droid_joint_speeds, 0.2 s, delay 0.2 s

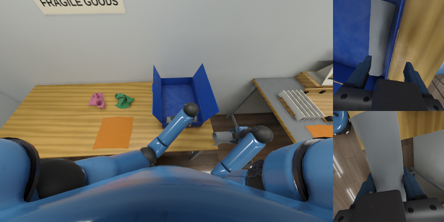R joints 47 -7 130 14 -111 -133, 337 -418 147, 29 1 -96, 96 4 29, 56. L joints -47 21 94 -10 -107 -44, 450 -122 140, 22 1 -98, -98 -4 -22, 70. Torso joints 718. Base. Head 0 58. Camera 100 -1 830, 53 0 -85, 0 -100 0

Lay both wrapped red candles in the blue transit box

[-0.06, -0.01, 0.03, -0.01, 0.00, 0.05, 0.53, -0.19, -0.34, 0.50, -0.13, -0.12, 0.12, 0.25, 0.000, 0.000, 0.000, 0.00, 0.00, 0.00]
